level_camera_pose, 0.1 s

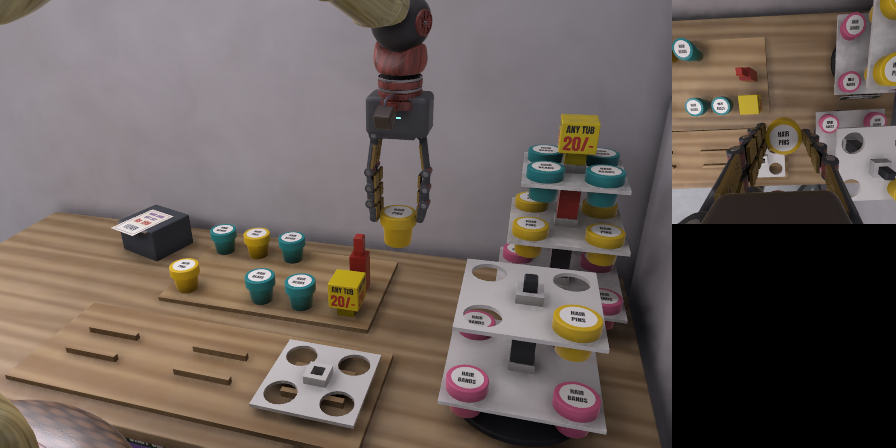R 84 370 828, 0 100 1, 95 0 -31, 56. Base. Camera 618, -2 43 90, 100 4 0
R521593457500600501595500469056 B500500500

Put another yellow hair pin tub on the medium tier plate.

R532592449501600500595500469053
